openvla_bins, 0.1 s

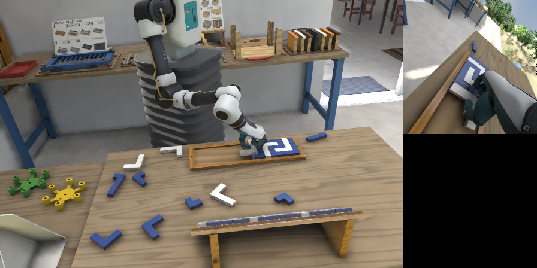R 199 57 1207, 6 84 54, 100 -9 2, 8, tips 17 30 107, 18 62 108, 6 45 63, -10 43 56, -22 42 51. Base. Camera 1536, -8 -85 -52

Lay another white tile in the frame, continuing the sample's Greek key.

128 129 128 128 128 128 0 128 128 128 128 128 128 128 128 128 128 128 128 128 128 128 128 128 128
